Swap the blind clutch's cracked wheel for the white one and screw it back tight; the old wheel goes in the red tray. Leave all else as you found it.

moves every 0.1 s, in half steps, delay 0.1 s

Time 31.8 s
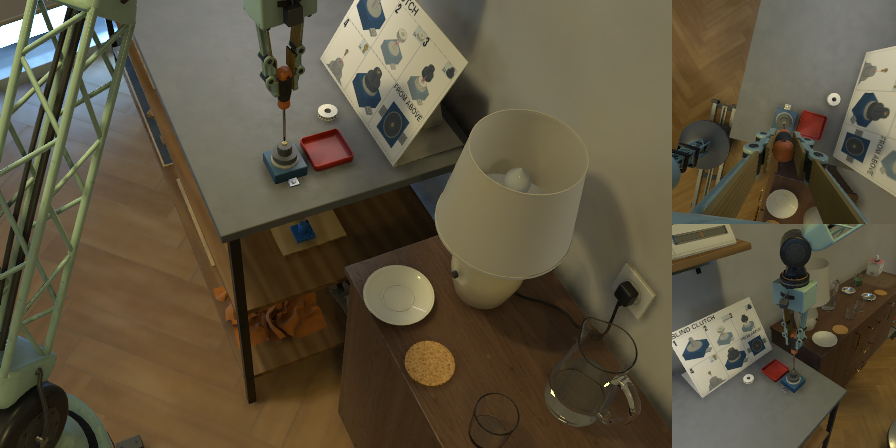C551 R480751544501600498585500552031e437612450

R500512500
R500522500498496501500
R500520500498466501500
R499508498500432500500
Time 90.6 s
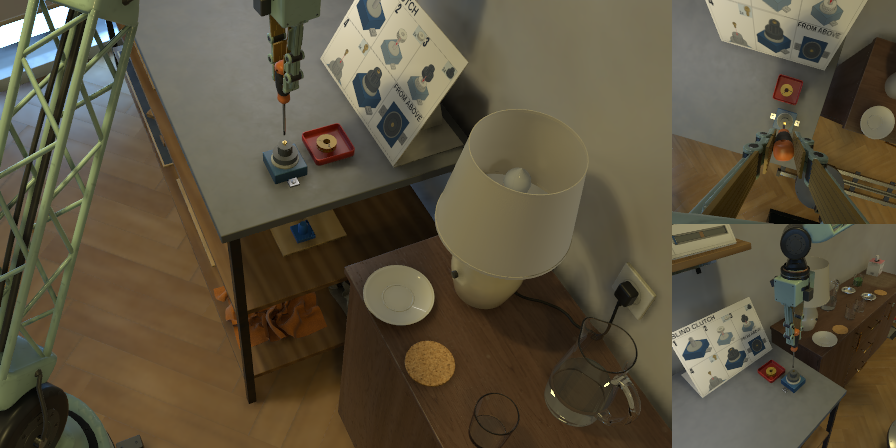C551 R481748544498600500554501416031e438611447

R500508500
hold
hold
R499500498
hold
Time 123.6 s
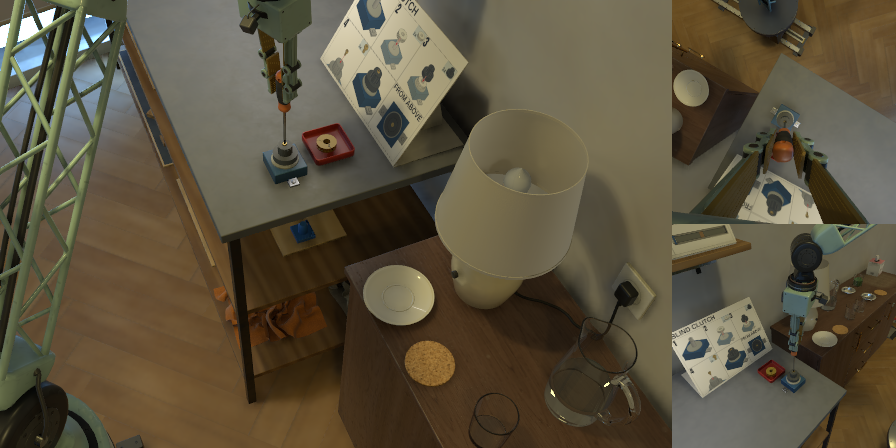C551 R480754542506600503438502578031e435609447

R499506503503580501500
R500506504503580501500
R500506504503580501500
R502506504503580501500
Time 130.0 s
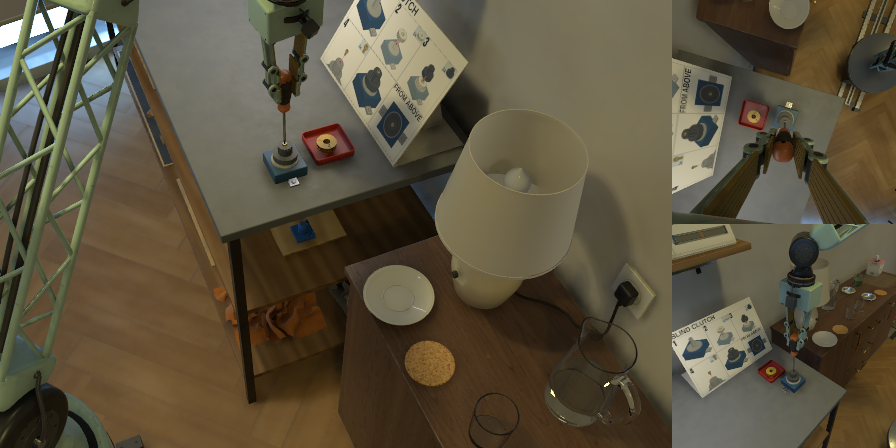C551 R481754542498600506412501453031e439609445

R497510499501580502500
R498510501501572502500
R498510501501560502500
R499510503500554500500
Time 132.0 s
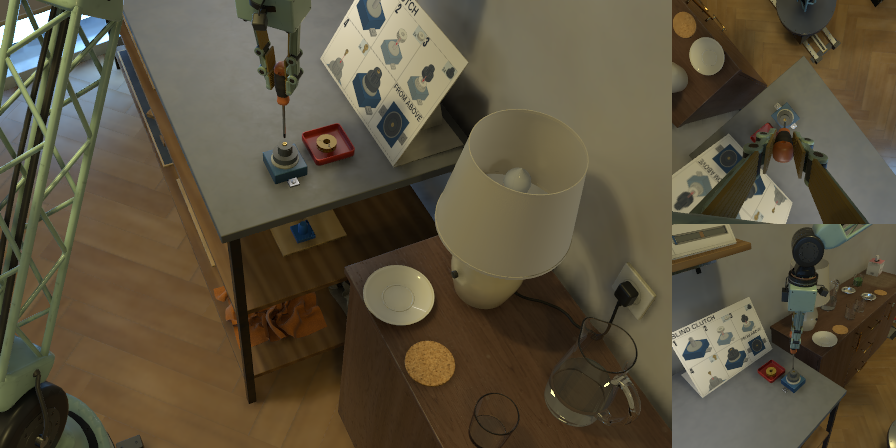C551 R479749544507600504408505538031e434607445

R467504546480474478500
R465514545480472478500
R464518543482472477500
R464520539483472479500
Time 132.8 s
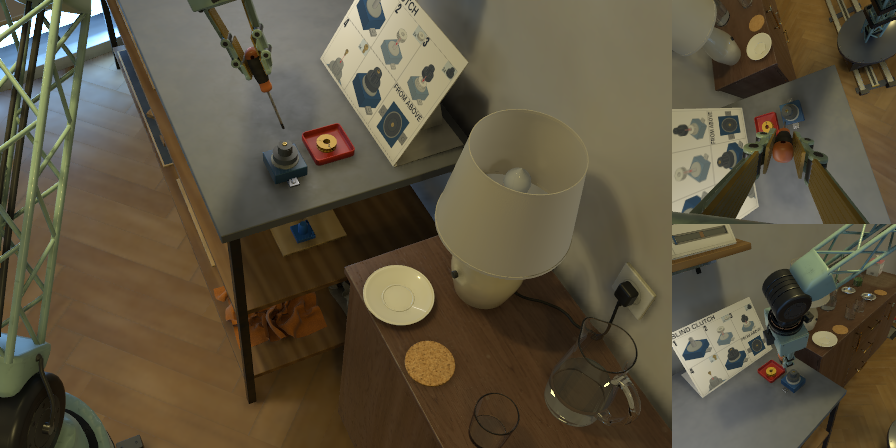C551 R463756561540590486409539490031e413624470

R462530529483472479500
R465532525481472480500
R465530521483472479500
R465532519483472479500
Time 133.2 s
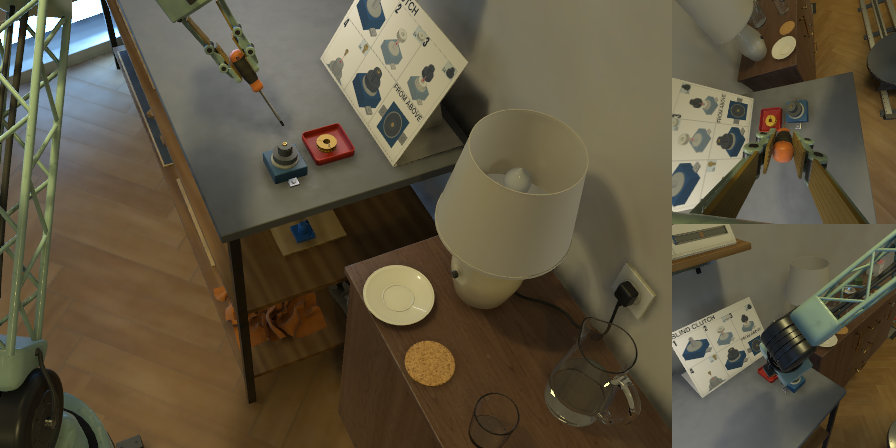C551 R456761566554582484418548470031e404631477

R466534516483472479500
R467536514481472480500
R470536512481472480500
R472536510483472479500
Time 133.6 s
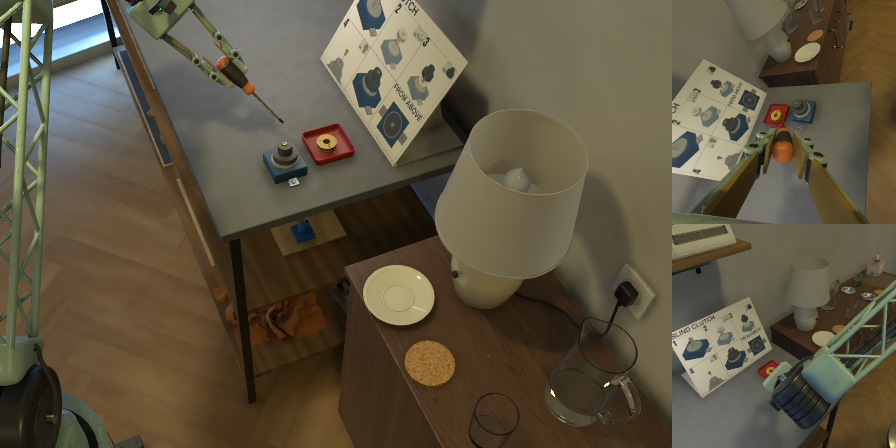C551 R449768569569571486434554447031e394639484

R473536507483472479500
R474536504481472480500
R476536504481472480500
R478538500481472480500
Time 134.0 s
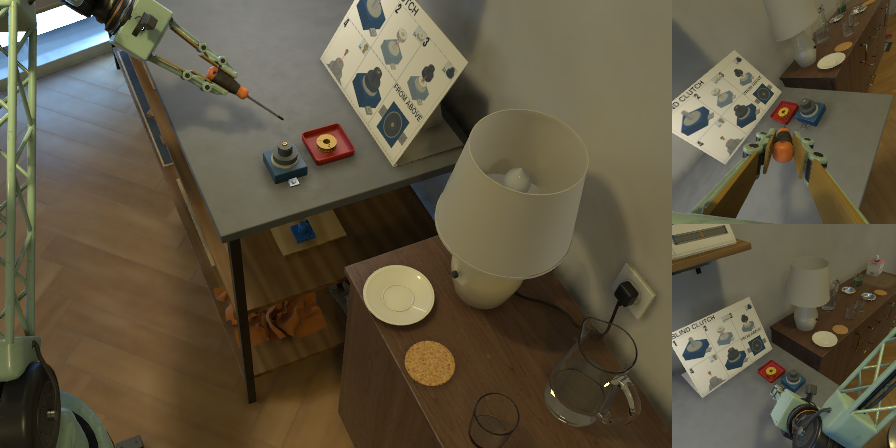C551 R444776571581558493455554428031e384647489

R480538498481472480500
R483538496481472480500
R485538495482472482500
R486536493482472482500
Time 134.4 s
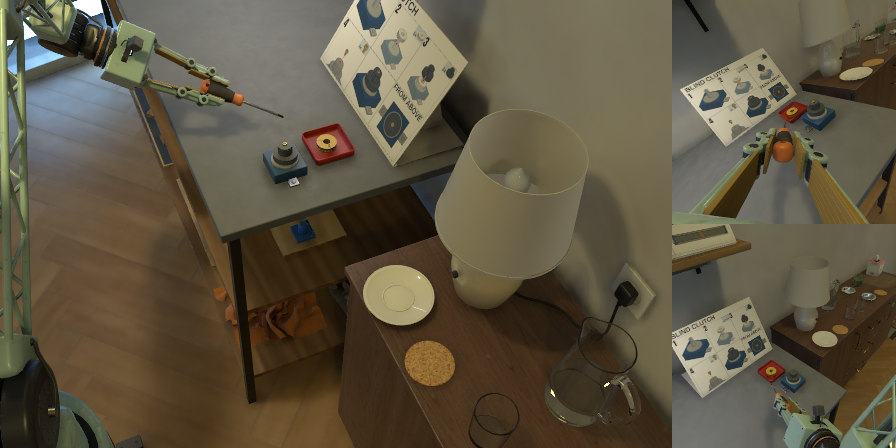C551 R439785570590543506483547413031e374656493

R490534491481472480500
R492534490481474480500
R495534489481474480500
R499534487481474480500
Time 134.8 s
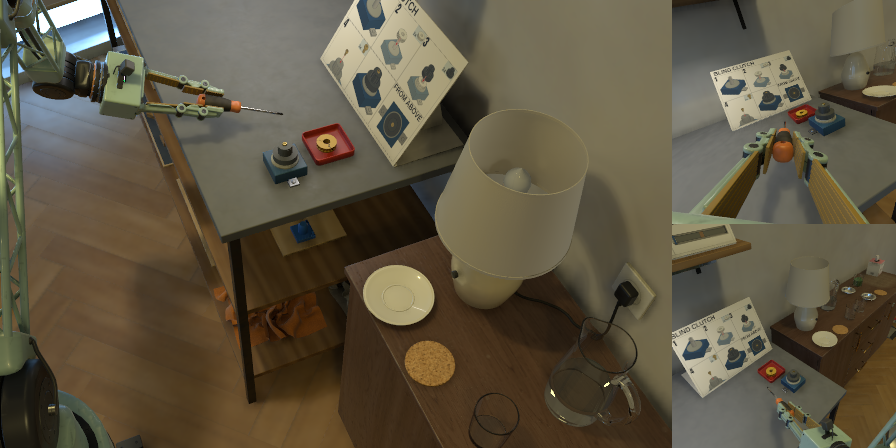C551 R438793568593531520508535407031e369663496

R500532489483472479500
R502530488481474480500
R505528487481474480500
R509530485482474482500
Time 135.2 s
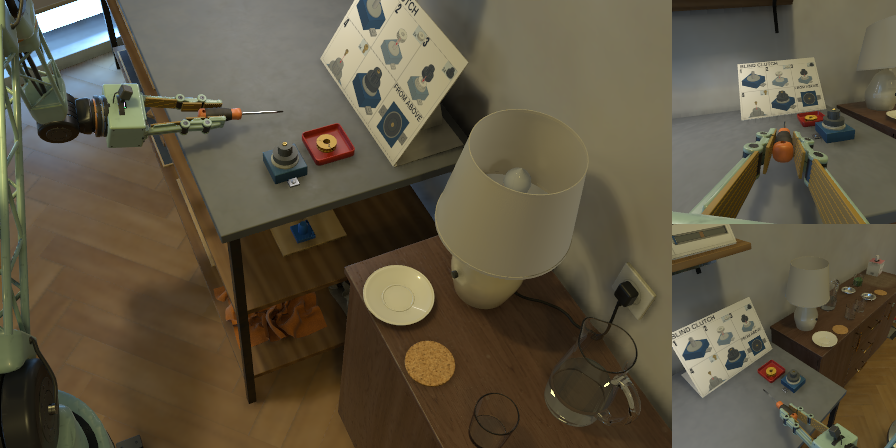C551 R438799566591521535532519407031e368669499

R511532485482474482500
R510534487483476481500
R511538489487480484500
R510538494491488489500
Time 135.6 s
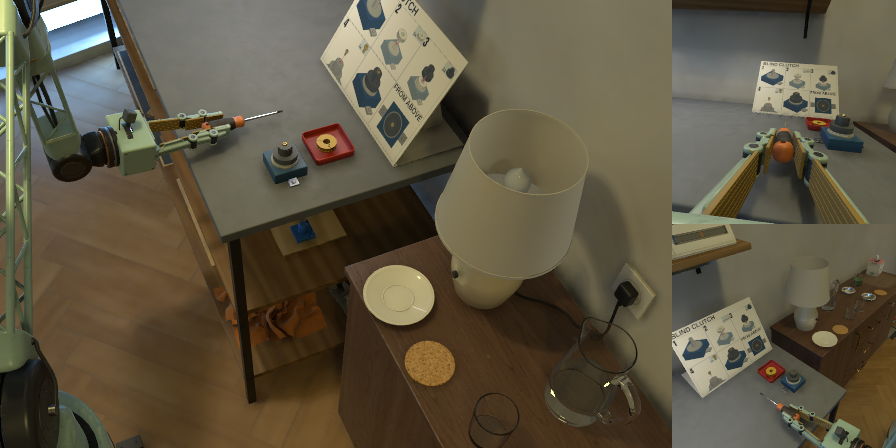C551 R440805563586515548548504412031e370675502

R506532498496494495526
R500522500497498499500
hold
hold
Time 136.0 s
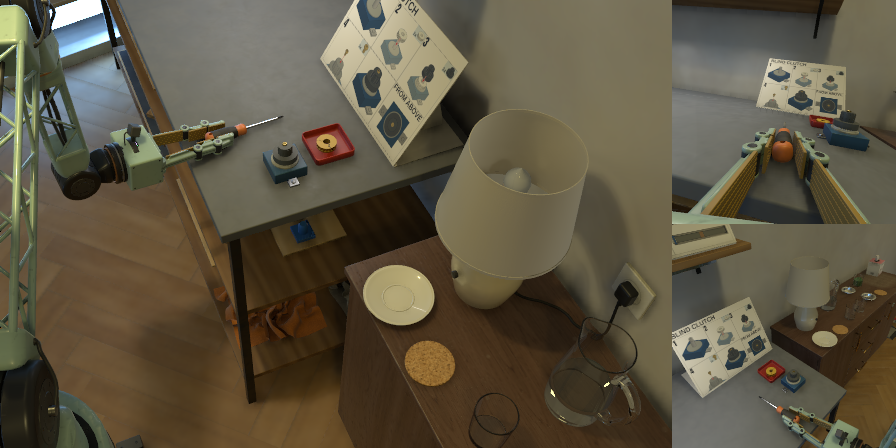C551 R441811563584513552552500415040e372683505

hold
hold
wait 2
R500490500
R499476498
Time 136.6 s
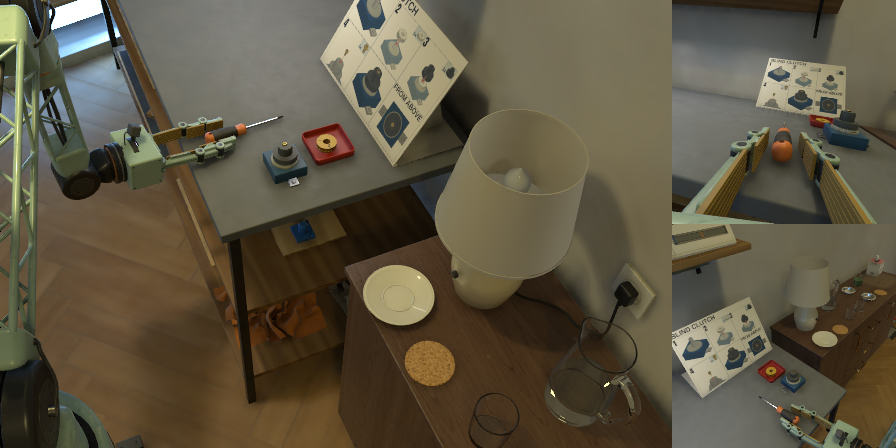C551 R441811563585513552552500415057e372682504

R497454497
R491436495
R477426486
R463426479
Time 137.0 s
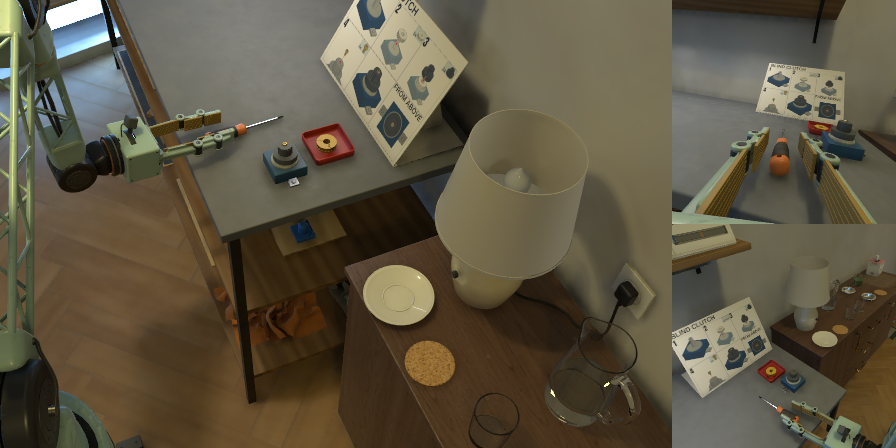C551 R439800562584514552553500415057e370670500

R452434472
R454448472
R463466479
R479480485
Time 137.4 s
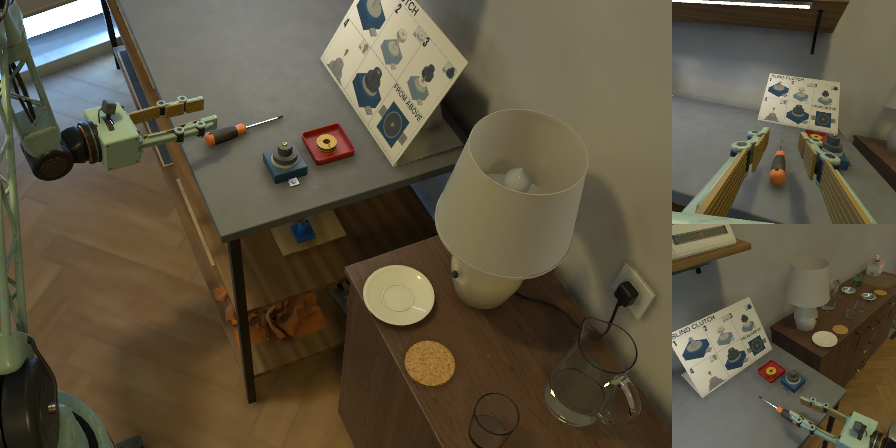C551 R430788556584514553553500415057e363658492

R491494495
R497498499
hold
hold
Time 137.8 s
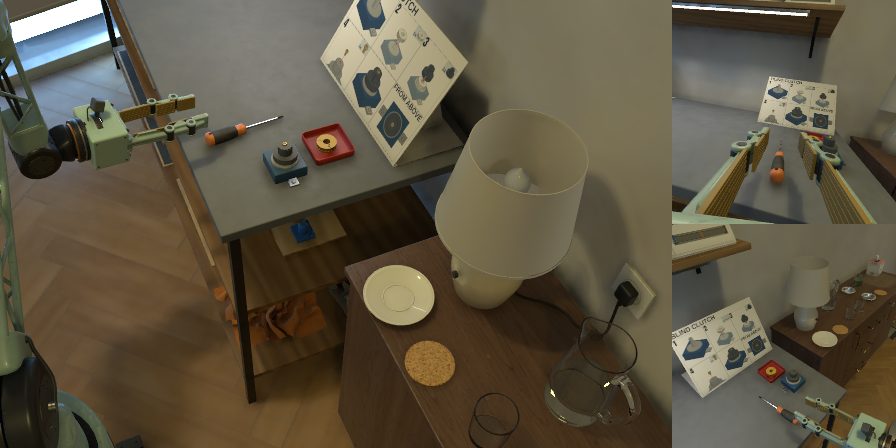C551 R428786555584514552552500415057e361658492

hold
hold
hold
hold
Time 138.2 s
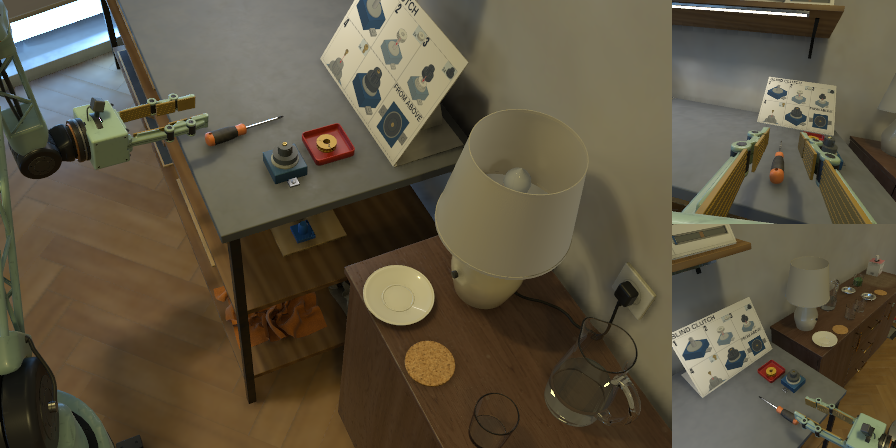C551 R428786555585513552552500415057e361658492

hold
hold
hold
hold
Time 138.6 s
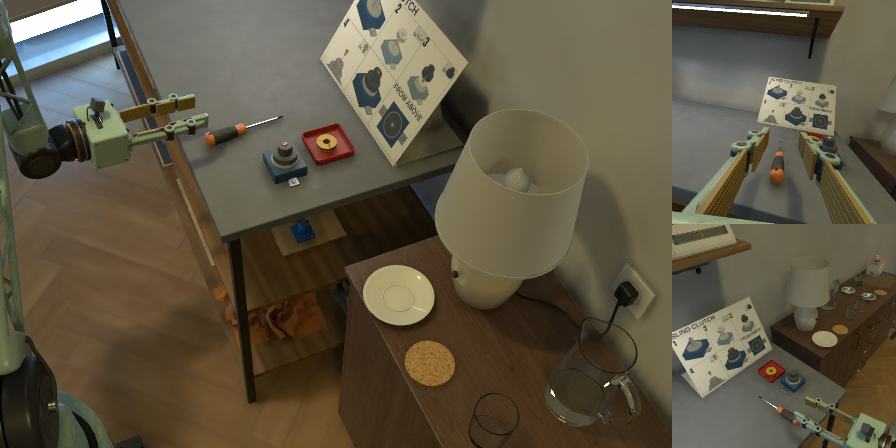C551 R428786555585513552552500415057e361658492

done
